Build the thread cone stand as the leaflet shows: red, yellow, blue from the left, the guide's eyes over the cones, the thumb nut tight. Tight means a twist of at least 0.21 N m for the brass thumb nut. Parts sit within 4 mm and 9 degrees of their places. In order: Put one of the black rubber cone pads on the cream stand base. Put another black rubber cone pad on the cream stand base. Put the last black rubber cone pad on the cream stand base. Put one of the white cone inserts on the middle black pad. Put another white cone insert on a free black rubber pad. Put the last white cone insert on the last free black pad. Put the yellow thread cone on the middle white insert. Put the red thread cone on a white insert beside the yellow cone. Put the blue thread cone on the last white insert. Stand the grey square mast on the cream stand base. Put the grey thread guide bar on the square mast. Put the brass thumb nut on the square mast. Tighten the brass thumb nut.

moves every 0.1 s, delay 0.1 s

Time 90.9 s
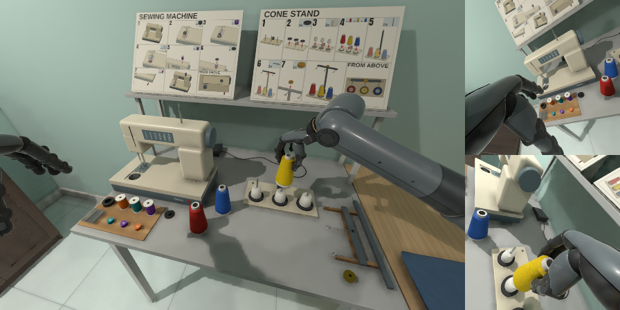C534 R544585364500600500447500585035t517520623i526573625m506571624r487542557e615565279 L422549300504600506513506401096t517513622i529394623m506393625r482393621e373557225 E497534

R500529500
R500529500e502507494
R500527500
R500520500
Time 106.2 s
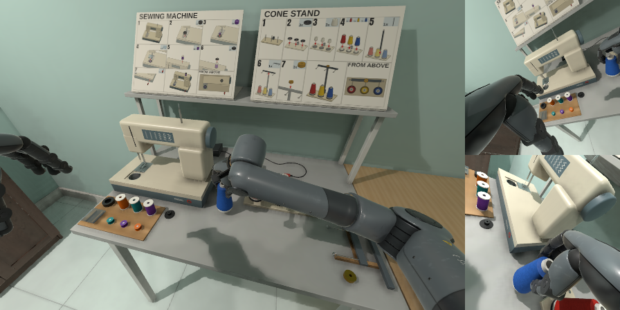C534 R498598353500600500449500586035t516519623i526572625m506570624r487540559e590578298 L422549300504600506513506401096t517513622i529394623m506393625r482393621e373557224 E497534

R545474483500505500500r500501498
R548476482500505500500
R548476482500505499500
R548476481499505499500r500501499e535482471
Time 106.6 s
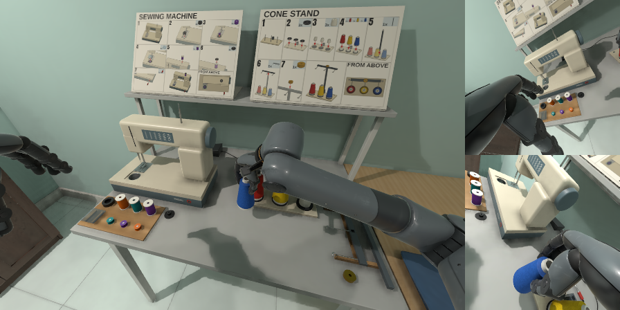C534 R518588346500600501456499590035t516519623i526572625m506570624r487541558e605573289 L422549300504600506513506401096t517513622i529394623m506393625r482393621e373557225 E497534

R549476481499505500500e535479466
R550477485499505500500
R551479490499505499500
R551483501499505499500
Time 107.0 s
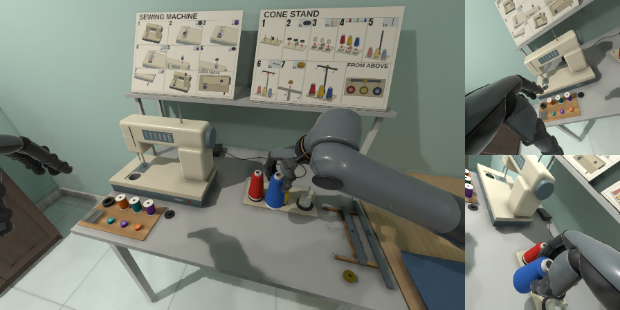C534 R540579341500600500462500593035t516519623i526572625m506570624r487542557e619565273 L422549300504600506513506401096t517513622i529394623m506393625r482393621e373557225 E497534

R550489515499505500500
R547496527500505500500
R543501535500504499500
R536504536500504499500
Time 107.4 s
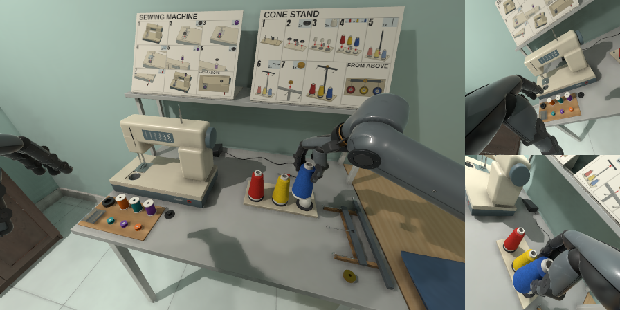C534 R557577351500600500468500595035t516519623i526572625m506570624r487542557e623562266 L422549300504600506513506401096t517513622i529394623m506393625r482393621e373557225 E497534

R527504530500503500500
R517502519500502500500
R507500508
hold
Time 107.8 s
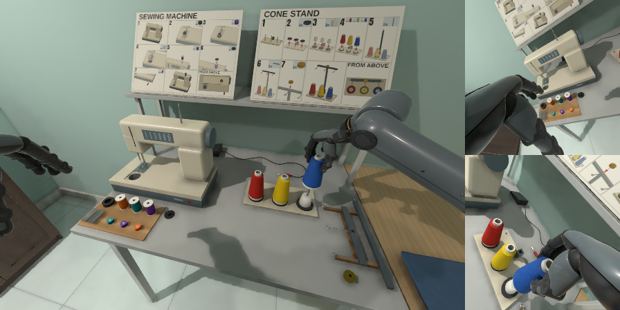C534 R565578360500600499471500596035t516519623i526572625m506570624r487542557e622563268 L422549300504600506513506401096t517513622i529394623m506393625r482393621e373557224 E497534

hold
hold
R500506499
R500513498
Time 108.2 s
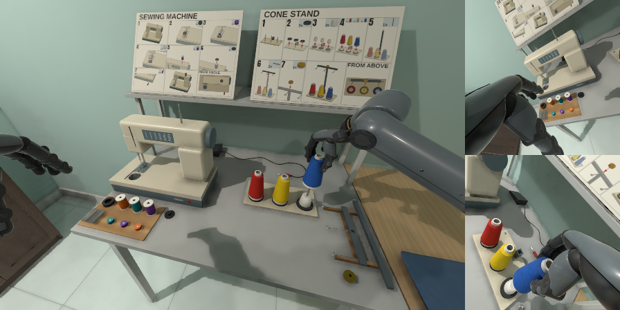C534 R565579360500600500471500596035t516519623i526572625m506570624r487542557e622563267 L422549300504600506513506401096t517513622i529394623m506393625r482393621e373557225 E497534

R500520498
R500525499
R500528500
R500529500
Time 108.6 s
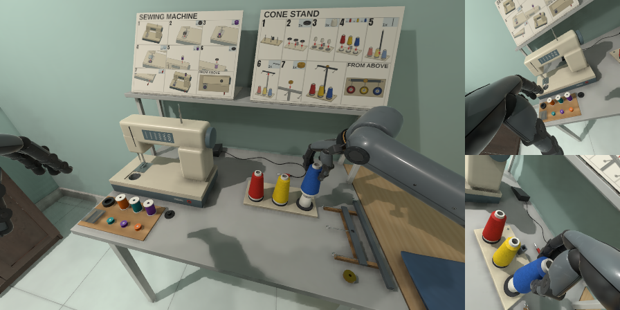C534 R565589359500600500471500596035t516519623i526572625m506570624r487542557e622567265 L422549300504600506513506401096t517513622i529394623m506393625r482393621e373557225 E497534

R500528499
R500525499
R500519500
R500513500
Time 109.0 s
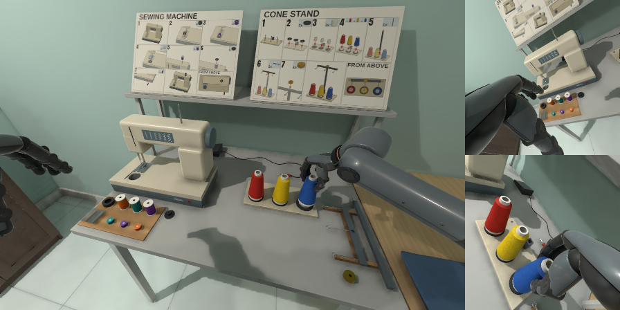C534 R565601359500600500471500596035t516519623i526572625m506570624r487542557e622571263 L422549300504600506513506401096t517513622i529394623m506393625r482393621e373557225 E497534

R500506500
hold
hold
Rt501516497i499491498m500494498
Rt500505499i500497499m500498499
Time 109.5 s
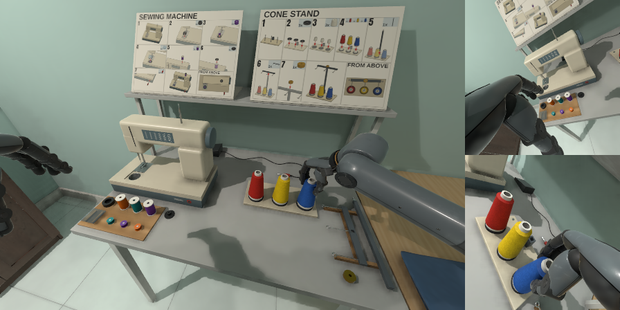C534 R565602359500600500471500596035t516519623i526572625m506570624r487542557e622572262 L422549300504600506513506401096t517513622i529394623m506393625r482393621e373557225 E497534

Rt500499500i500501500m500501500
Rt500499500i500501500m500501500
Rt500499500i500502500m500502500
Rt500498500i500502500m500502500
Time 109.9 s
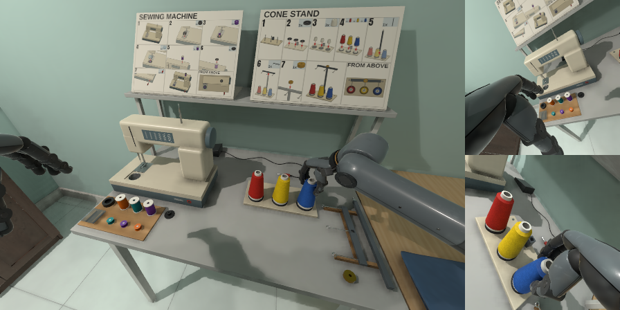C534 R565602359500600500471500596040t516517623i526574625m506572624r487542557e622572262 L422549300504600506513506401096t517513622i529394623m506393625r482393621e373557225 E497534

Rt501495500i501506500m500506500r500499501
Rt501492500i501509500m500510500r500499505
Rt501495500r500499505
Rr500499506
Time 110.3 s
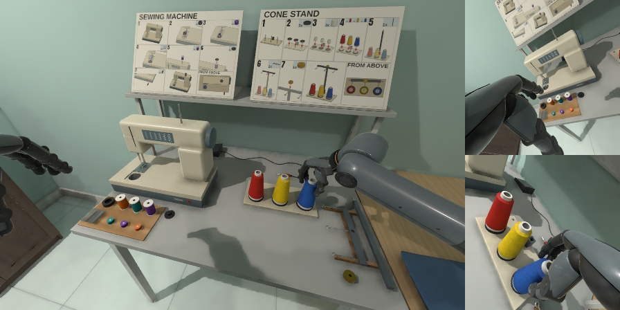C534 R565602359500600500471500596055t517511623i527583625m506582624r487541562e622572262 L422549300504600506513506401096t517513622i529394623m506393625r482393621e373557225 E497534

Ri500501500r500499505
hold
R500499500r500500502
R500492500r500500501
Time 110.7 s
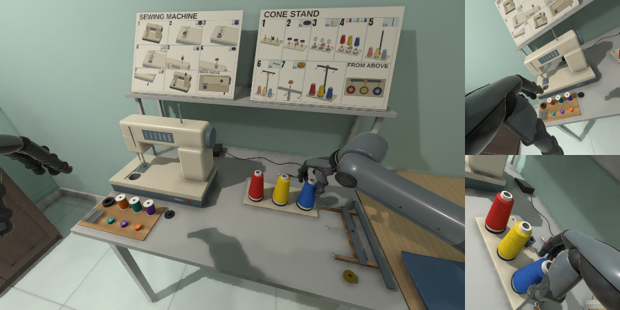C534 R565601359500600500471500596056t517510623i527583625m506583624r487540566e622571262 L422549300504600506513506401096t517513622i529394623m506393625r482393621e373557225 E497534

R500484500
R499475500
R500471500
R500473500
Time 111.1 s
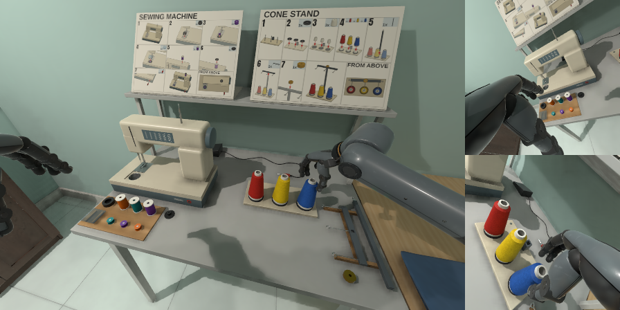C534 R565592359500600500471500596056t517510623i527583625m506583624r487540566e622568264 L422549300504600506513506401096t517513622i529394623m506393625r482393621e373557225 E497534

R500480500
R500490500
R500496500
hold
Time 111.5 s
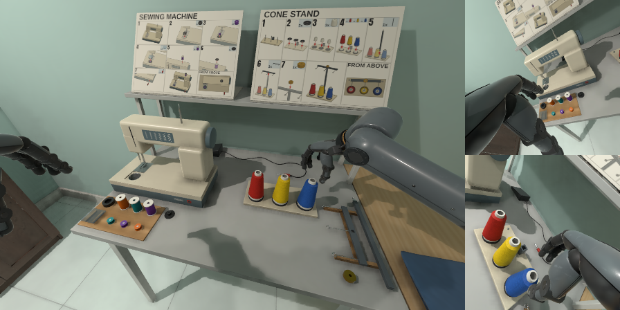C534 R565587359500600500471500596056t517510623i527583625m506583624r487540566e622566265 L422549300504600506513506401096t517513622i529394623m506393625r482393621e373557225 E497534

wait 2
Rt500498501i500503501m500502501r500500501
Rt500491501i501511501m500508501r500499513
Rt500483500i502516500m500516501r500511539
Rt500481498i501515499m500520500r497546552
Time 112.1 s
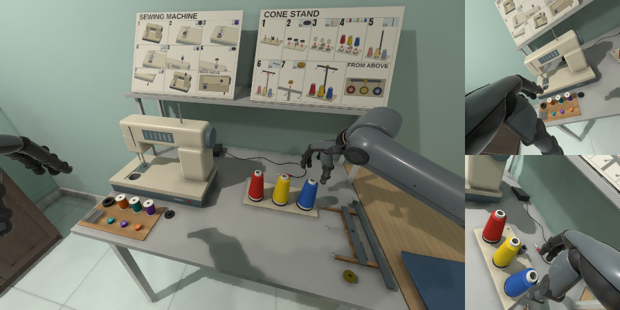C534 R565587359500600500471500596082t517497624i528597626m506595626r487543596e622566265 L422549300504600506513506401096t517513622i529394623m506393625r482393621e373557225 E497534

Rt500486497i501511498m500516499r495563538
Rt500493498i501506498r495553514
Rr498522500
Rr499510498
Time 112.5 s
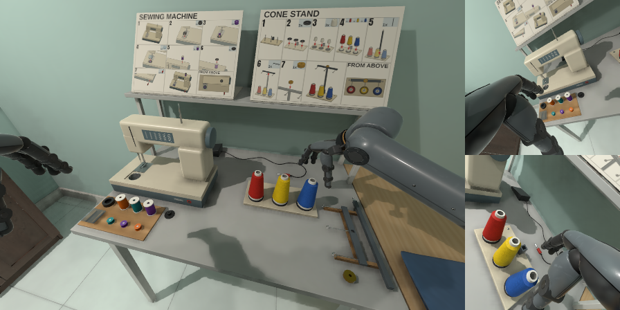C534 R565587359500600500471500596096t517487622i529603624m506607624r482602622e622566265 L422549300504600506513506401096t517513622i529394623m506393625r482393621e373557225 E497534

hold
hold
hold
R501500500500501500500t500503501i500501499m500499500r500499500
R504500499500505499500t500513502i500496500m500493500r501494500
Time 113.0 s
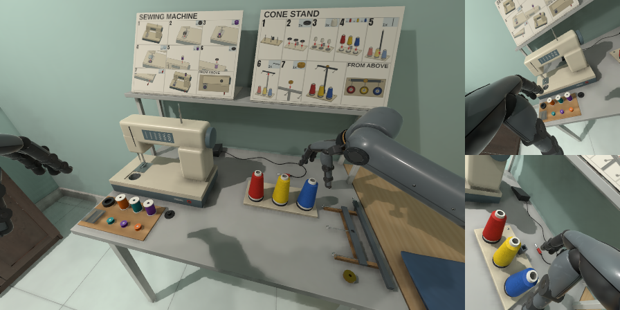C534 R565587359500600500471500596096t517487622i529601625m506607624r482607621e622566265 L422549300504600506513506401096t517513622i529394623m506393625r482393621e373557225 E497534

R508500497500510499500t500518502i499491500m500488500r501488500
R511500496500514499500i499492499m500488500r501488500
R514500496500517499500t500511500m500488500r501488500
R515500496500518499500t500511500i500495499m500488500r501488500
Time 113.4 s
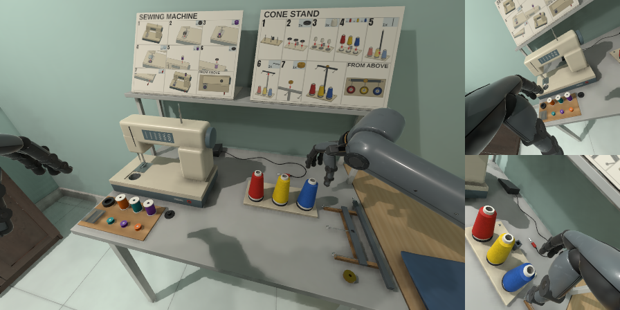C534 R570587358501600499490501600069t517506624i528590625m506593624r483592621e623565263 L422549300504600506513506401096t517513622i529394623m506393625r482393621e373557225 E497534

R515501496500519499500t500513499i499490499m500488500r501488500
R515501496500519499500t500512500i499489500m500488500r501488500
R515501495499519499500t500509500i499489500m500488500r501488500
R514501495499519499500t500501500i499490500m500493500r500495500
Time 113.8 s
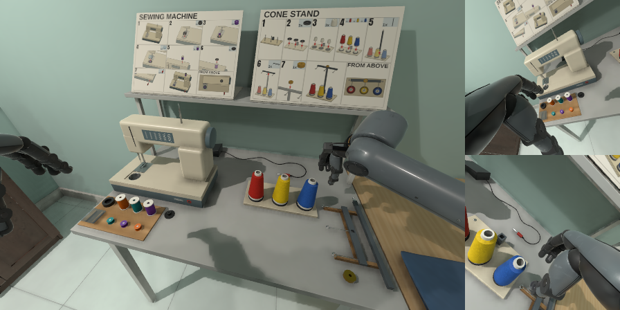C534 R576587356502600498519501598041t517520624i526578625m506577624r485577621e624564262 L422549300504600506513506401096t517513622i529394623m506393625r482393621e373557225 E497534

R514502496500518499500t500501500i500495500m500495500r500495500
R515503496500518499500t500499500i500499500m500499500r500497500
R515504495499519499500t501508498i500496499m500498499
R515505495499519498500t500501500i500498500m500498500e500497502
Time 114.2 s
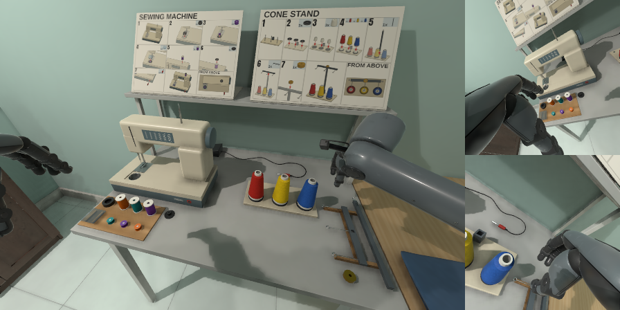C534 R583589354502600497548502587032t517524623i526571624m506572624r485572621e624563262 L422549300504600506513506401096t517513622i529394623m506393625r482393621e373557225 E497534

R515506496499518498500t500505499i500496499
R515506496500519499500t501512498i499493499m500496500
R515507496500519499500t500502500i500499500m500499500
R515509495499518499500t500495501i500503501m500501500
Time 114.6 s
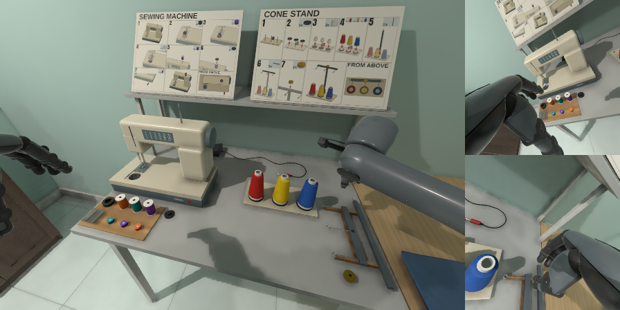C534 R590592352503600496571501571023t517529622i525568624m506569624r485572621e623564263 L422549300504600506513506401096t517513622i529394623m506393625r482393621e373557225 E497534

R515509495499518499500e498497505
R514509496500519499500e500486504
R514507496500518498500e501482503
R513506496500515499500e501485501
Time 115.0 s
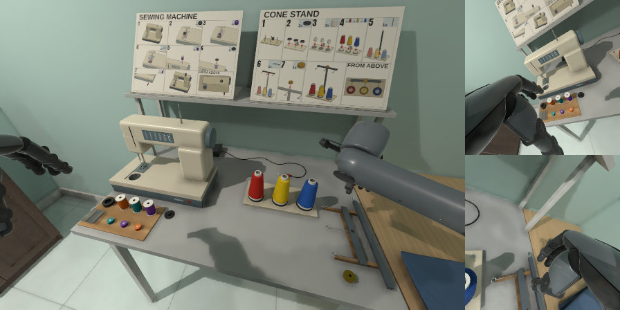C534 R595595350503600494586500552032t517523623i526571625m506571624r485572621e623560265 L422549300504600506513506401096t517513622i529394623m506393625r482393621e373557225 E497534

R510505497499511499500e500489502
R505503499500506500500e500494501
R501500500500502500500e500497501
Re500499500
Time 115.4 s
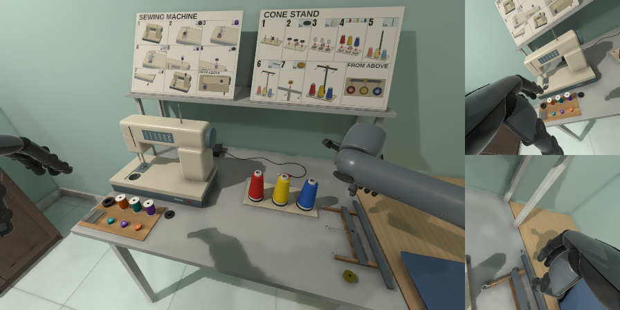C534 R598597350503600494591500542032t517523623i526571625m506571624r485572621e623556265 L422549300504600506513506401096t517513622i529394623m506393625r482393621e373557225 E497534

hold
hold
hold
R500501500 L500499500
L500497500
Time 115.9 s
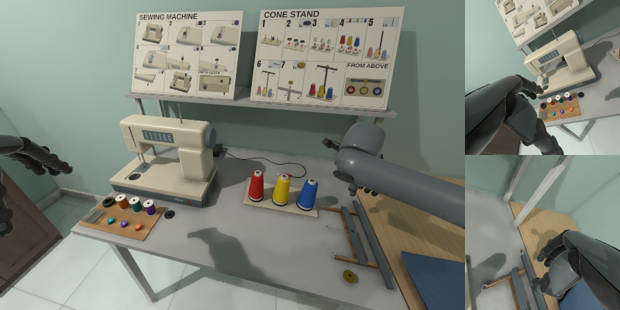C534 R598597350503600494591500542032t517523623i526571625m506571624r485572621e623557265 L422549300504600506513506401096t517513622i529394623m506393625r482393621e373557225 E497534

Re500496499 L500494500e500494501
L500492500e500492500
Re500493499 L500491500e500490499
Re500493499 L500489500e500489499
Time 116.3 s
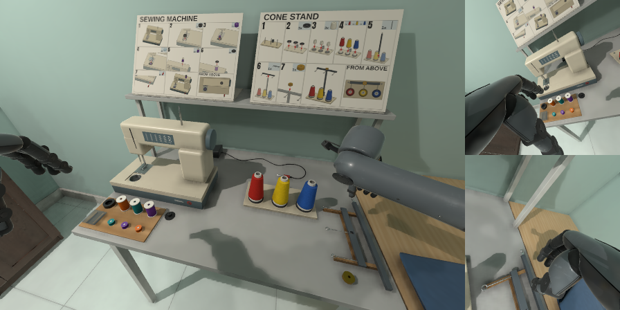C534 R598600350503600494591500542032t517523623i526571625m506571624r485572621e623557265 L422549300504600506513506401096t517513622i529394623m506393625r482393621e373557225 E497534

Re500491499 L500486500e500487500
R501501500e500490499 L500485499e500486500
Re500489499 L500484499e500484500
Re500489499 L500482500e500482499
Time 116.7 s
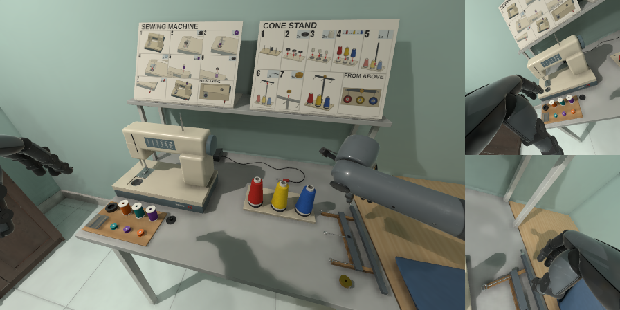C534 R598606350503600493591500542032t517523623i526571625m506571624r485572621e623559265 L422549300504600506513506401096t517513622i529394623m506393625r482393621e373557225 E497534

Re499488500 L500481500e500480500
Re499487500 L500479500e500479500
Re499487500 L500478500e500479500
Re499488500 L500478500e500478500
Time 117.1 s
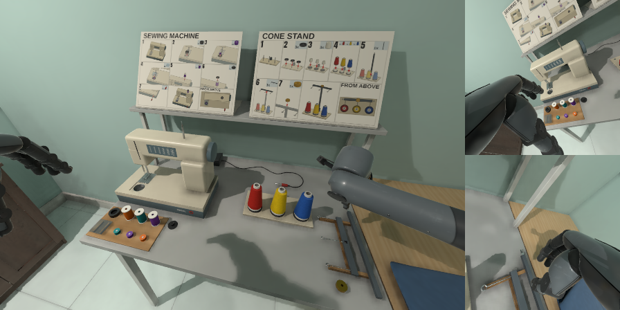C534 R598615350503600493591500542032t517523623i526571625m506571624r485572621e623563265 L422549300504600506513506401096t517513622i529394623m506393625r482393621e373557225 E497534

Re499489500 L500478500e500478501
Re499490500 L500478500e500479501
Re498490500 L500481500e500482501
Re498489500 L500481500e500481500
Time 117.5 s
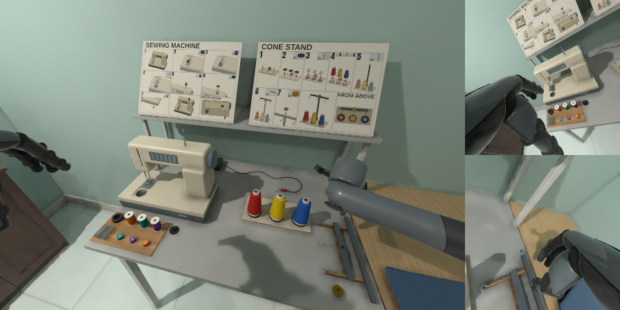C534 R598622350503600494591500542032t517523623i526571625m506571624r485572621e622565265 L422547300504600506513506401096t517513622i529394623m506393625r482393621e373555225 E497534

Re498488500 L500479500e500479500
Re498488501 L500479500e500479500
Re498489501 L501481500e500481500
Re498490500 L501482500e500482500
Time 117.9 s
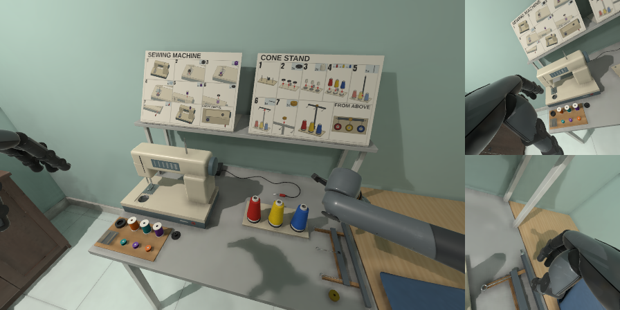C534 R598631350503600493591500542032t517523623i526571625m506571624r485572621e622569265 L422547300504600506513506401096t517513622i529394623m506393625r482393621e373555225 E497534

Re497490500 L500482500e500482500
Re497488501 L499482499e500482499
Re497488501 L500484499e500483499
Re497490501 L500486500e500485499
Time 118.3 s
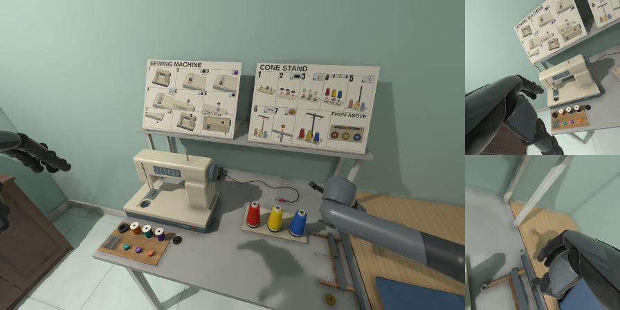C534 R598639350503600493591500542032t517523623i526571625m506571624r485572621e620573265 L422548300504600506513506401096t517513622i529394623m506393625r482393621e373556225 E497534

Re497492500 L500487500e500486499
L500489500e500489500
R500499500e499495500 L500491500e500491500
Re499495501 L500493500
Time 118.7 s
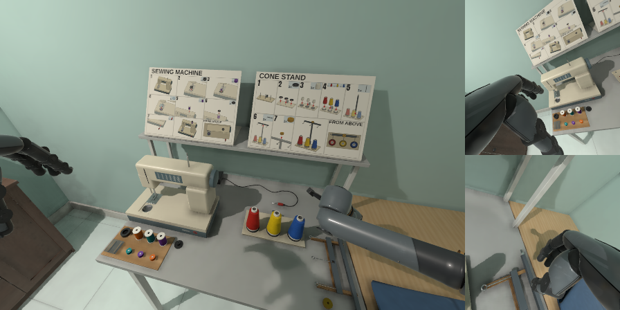C534 R598646350503600493591500542032t517523623i526571625m506571624r485572621e619577265 L422549300504600506513506401096t517513622i529394623m506393625r482393621e373557225 E497534

L500495500
hold
L500499500
hold
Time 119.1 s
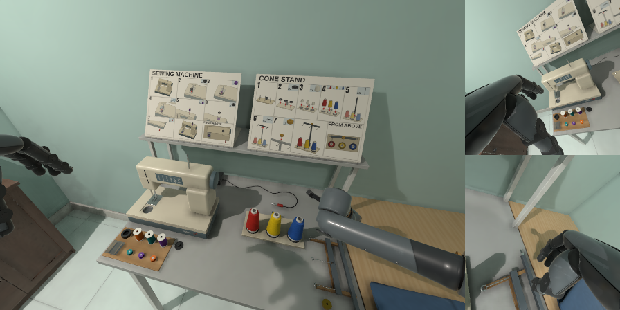C534 R598647350503600494591500542032t517523623i526571625m506571624r485572621e619577265 L422549300504600506513506401096t517513622i529394623m506393625r482393621e373557224 E497534

hold
R502503499500504500500
R505508498500509500500
R507512497500513500500
R508515497500516499500
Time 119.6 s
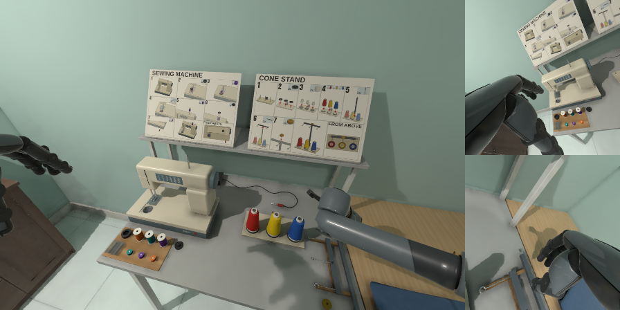C534 R599649349502600493594500534032t517523623i526571625m506571624r485572621e618580266 L422549300504600506513506401096t517513622i529394623m506393625r482393621e373557225 E497534

R509515496499517499500
R509515496499517500500
R510515496500518500500
R509516496500518500500
